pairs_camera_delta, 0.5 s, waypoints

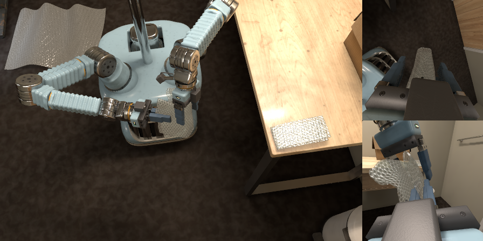R -44 -13 1152, 96 12 -24, -25 76 -60, 9. L 22 -24 1150, 5 72 70, -54 60 -58, 76. Camera 1930, -4 -40 -91

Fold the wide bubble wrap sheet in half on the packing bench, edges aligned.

R: position x=+0 y=+0 z=+0 grip=-3 | L: position x=-3 y=-63 z=-48 rotation rx=+0.3 ry=+7.3 rz=+6.9 grip=-3
